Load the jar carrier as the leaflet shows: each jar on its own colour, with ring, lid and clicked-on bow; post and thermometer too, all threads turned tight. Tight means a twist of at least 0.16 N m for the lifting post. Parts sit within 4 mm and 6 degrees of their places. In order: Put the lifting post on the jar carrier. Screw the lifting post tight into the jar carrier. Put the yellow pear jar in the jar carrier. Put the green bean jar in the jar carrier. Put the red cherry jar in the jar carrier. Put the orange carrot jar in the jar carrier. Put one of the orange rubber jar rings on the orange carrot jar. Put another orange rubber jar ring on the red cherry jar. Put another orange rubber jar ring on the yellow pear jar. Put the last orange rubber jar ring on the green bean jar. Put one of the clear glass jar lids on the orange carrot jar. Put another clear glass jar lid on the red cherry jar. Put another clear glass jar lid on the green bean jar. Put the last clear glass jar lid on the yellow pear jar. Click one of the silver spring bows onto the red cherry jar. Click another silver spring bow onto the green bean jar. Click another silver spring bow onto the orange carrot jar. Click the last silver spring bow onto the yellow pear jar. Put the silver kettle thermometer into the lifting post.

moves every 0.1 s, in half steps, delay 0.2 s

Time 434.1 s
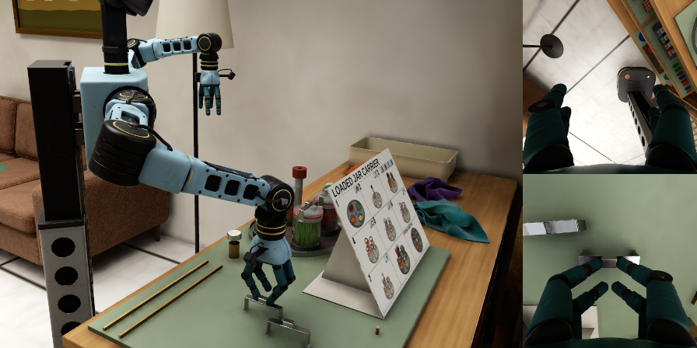C518 R508638471499600500414500550017t518483630i519516630m481507626r481493626e443555442 L457575665500600500531500405112t519566631i519434631m481434631r481566631e385534687

Rm500488494r500512494
Rt500515494
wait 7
R496488503
R495476507500498500500
R489464526500490500500
R481460550500482500500
R472454580500472500500
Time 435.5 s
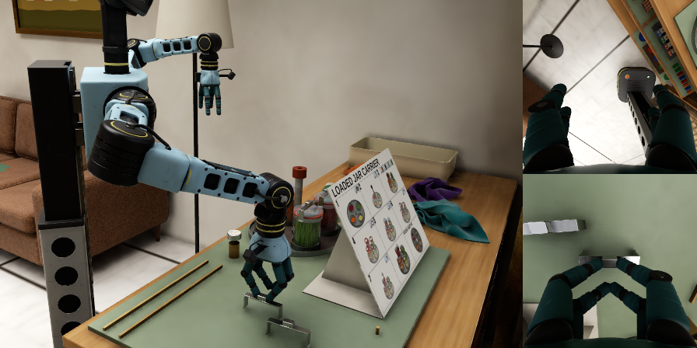C518 R508636472500600500413500550016t518484630i519516630m481506627r481494627e443555441 L457575665500600500531500405112t519566631i519434631m481434631r481566631e385534687

R466450604500464500500e515504505
R466444622502458500500e530506509
R467442630502454500500e549506511
R470440636502452500500
R476442635500452502500
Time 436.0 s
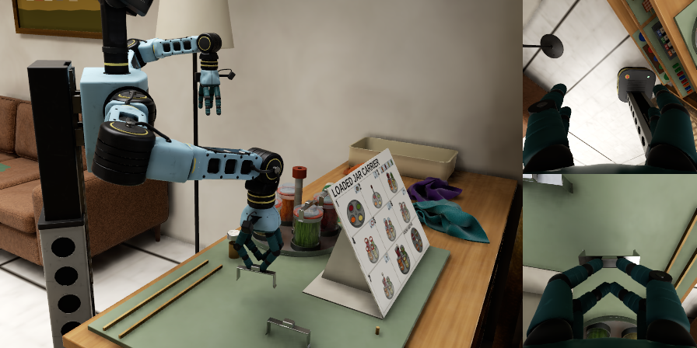C518 R502626489500600500405500530016t518484630i519516630m481506627r481494627e444555442 L457575665500600500531500405112t519566631i519434631m481434631r481566631e385534687

R481442638500450502500
R487442639502450502500
R493444640502450500500
R499444638502450500500e621480583 Le500500500
R507446639502448500500e617474596
